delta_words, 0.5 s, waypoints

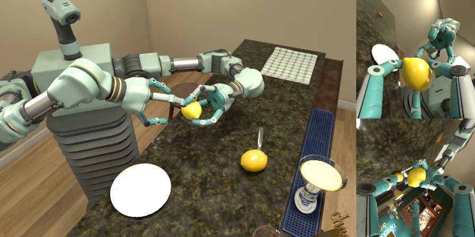R -37 391 510, 74 57 36, 45 -81 36, 85, tips 0 -51 147, 44 25 146, -44 25 146. L 20 437 535, -86 6 -51, -10 -99 6, 53, tips 0 36 146, 30 -17 146, -29 -16 146. Camera 1741, -2 65 76, 100 4 0

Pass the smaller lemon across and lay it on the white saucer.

R right 45 down 28 away 21 tipaway 0 close 10t500505500i495497500m505497500 L right 0 close 15t500485495i482512493m516512493
